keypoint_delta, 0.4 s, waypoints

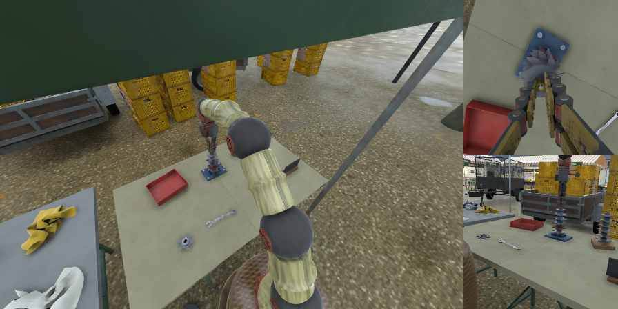R -120 643 673, -1 100 0, 89 1 -46, 12. Base. Camera 856, 0 71 70, 100 0 0

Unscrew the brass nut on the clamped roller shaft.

R500500500486500490513500510 B500500500
